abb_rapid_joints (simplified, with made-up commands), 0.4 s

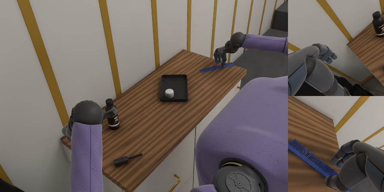R joints 59 80 -50 100 53 -67 57, 533 -544 28, 2 0 -100, 83 -55 2, 30, tips 17 17 105, 26 63 107, 7 63 107. L joints 112 72 -72 113 81 -88 41, 503 360 225, 0 0 -100, -100 0 0, 83, tips 17 11 104, 26 -92 107, 7 -92 107. Torso joints 266. Camera -34 627 822, 55 -56 -62, -75 -65 -8
T_ROB_R: MoveAbsJ [58.9,80.5,-50.3,99.6,53.0,-66.8,56.9], v10, fine, tool0;
T_ROB_R: g_MoveTo 30.1;
T_ROB_R: Set_thumb [16.9,17.0,105.3];
T_ROB_R: Set_index [26.3,62.7,106.7];
T_ROB_R: Set_middle [7.2,62.7,106.7];
T_ROB_L: MoveAbsJ [112.2,71.6,-72.5,113.2,80.8,-87.9,40.7], v10, fine, tool0;
T_ROB_L: g_MoveTo 82.6;
T_ROB_L: Set_thumb [16.8,10.8,104.2];
T_ROB_L: Set_index [26.3,-91.8,106.5];
T_ROB_L: Set_middle [7.2,-91.8,106.5];
Set_torso [266.2];

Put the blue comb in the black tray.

T_ROB_R: MoveAbsJ [57.8,80.1,-50.8,99.2,52.0,-65.8,58.1], v30, fine, tool0;
T_ROB_R: g_MoveTo 24.8;
T_ROB_R: Set_thumb [17.0,18.1,105.4];
T_ROB_R: Set_index [26.3,62.4,106.6];
T_ROB_R: Set_middle [7.2,62.4,106.6];
